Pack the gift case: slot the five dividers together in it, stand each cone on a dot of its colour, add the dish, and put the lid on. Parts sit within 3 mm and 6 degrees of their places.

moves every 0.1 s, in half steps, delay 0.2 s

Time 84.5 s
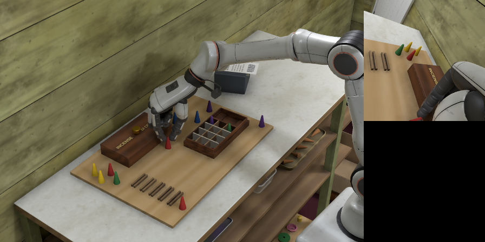C536 R483778617495600499402495483000t521553676i523578678m508562604r486557593l470555584e601686574

R512466503i502485495m500500495r500500496l501501496
R537454516r500500496
R563450527500502500500m500500496r500501496l500501497
R584460535m500500496r500501496l500501497
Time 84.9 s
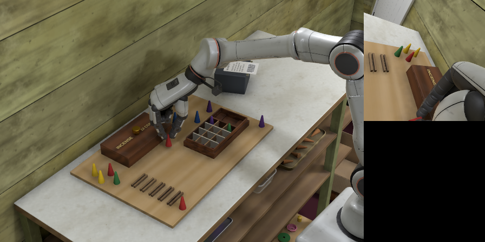C536 R485773618495600499402495483000t522554676i523578678m509562597r486557587l470556578e604685572

R592476538
R599486542m500500496r499501496l500501497
R599490542
R594498539499502497500m500501497r499502498l500501498
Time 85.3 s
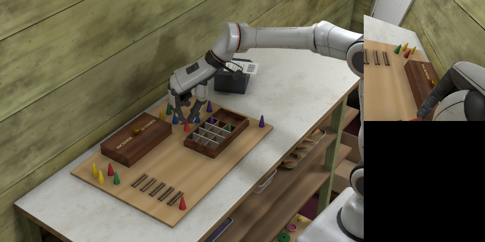C536 R503765626494600500401494484000t521554676i523577678m509562593r487558583l470557575e615683568

R586508536
R560520525m500502498r500502499l500501499
R534528514
R516522505r500502499
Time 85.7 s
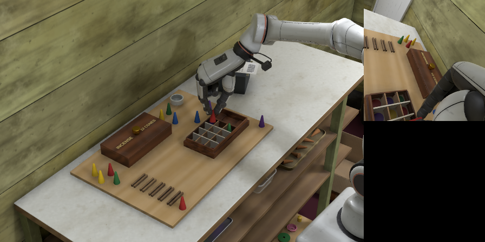C536 R522765634493600500401493485000t521554676i523577678m509563590r486559580l469559573e620682565

hold
hold
hold
hold
